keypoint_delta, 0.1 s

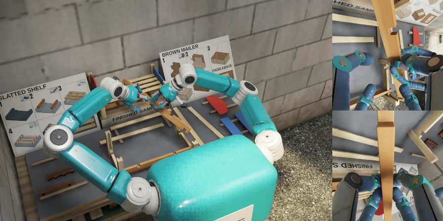R -64 1053 1240, -66 75 -3, -73 -66 -17, 14, tips 0 -14 122, 13 0 123, 0 13 122, -14 0 123. L -130 995 1208, 41 72 55, 12 -65 75, 53, tips 0 33 123, 34 0 123, 0 -33 123, -33 0 123. Base. Camera 1293, -1 66 75, 100 2 0

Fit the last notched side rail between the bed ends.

R495477483511503487531525483t500519487i470500478m500472479r530500479 L503452508486550467463525445t500500500i500500500m500500500r500500500 B500500500
